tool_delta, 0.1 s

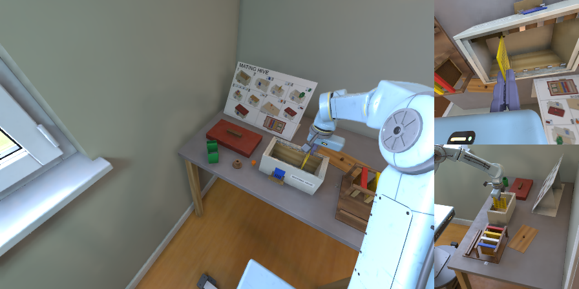R 341 491 445, 1 100 0, -84 1 54, 1. Base. Camera 640, 0 72 70, 100 0 0

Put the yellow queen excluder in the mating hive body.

R500500519500500500499 B500500500
